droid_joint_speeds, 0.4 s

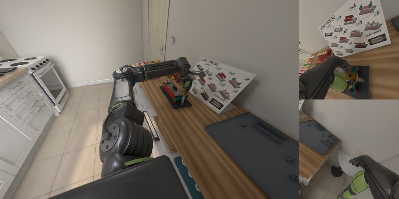R joints 155 72 -91 122 -68 107 -126, 279 -285 366, 0 0 -100, 100 0 0, 96, tips 15 -12 123, 21 106 124, 4 106 125, -12 107 122, -28 104 102. L joints 127 86 -119 96 69 -70 42, 464 544 133, -1 0 -100, -87 -50 0, 22, tips 15 -28 124, 24 -65 125, 6 -65 125, -10 -40 58, -21 -40 53. Torso joints 393. Base. Head 71 37. Camera 47 83 496, 26 75 -61, 94 -33 0

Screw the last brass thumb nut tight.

[0.00, 0.00, 0.00, 0.00, 0.00, 0.00, 0.00, 0.00, 0.000, 0.000, 0.000, 0.000, 0.000, 0.000, 0.000, 0.000, 0.000, 0.000, 0.000, 0.000, 0.000, 0.000, 0.000, -0.19, -0.04, 0.15, -0.64, 1.37, 0.21, -2.51, 0.93, 0.000, 0.000, 0.000, 0.000, 0.000, 0.000, 0.000, 0.000, 0.000, 0.000, -0.004, -0.003, 0.000, 0.000, 0.000, 0.000, 0.000, 0.000, 0.000, 0.00, 0.00]
